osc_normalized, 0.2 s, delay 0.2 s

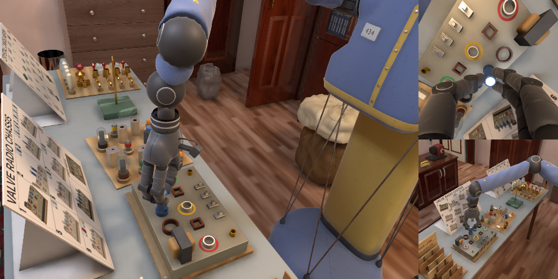R 887 77 118, 3 2 -100, 78 62 3, 11, tips 0 -17 176, 15 16 178, -15 18 178. Base. Camera 1089 616 651, -42 -72 -55, -89 46 8

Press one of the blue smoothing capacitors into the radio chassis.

[-0.003, -0.002, -0.023, 0.000, 0.000, 0.000, 1.00, 0.000, 0.000, 0.000, 0.000, 0.000, 0.000, 0.000, 0.000, 0.000, 0.000, 0.000, 0.000]
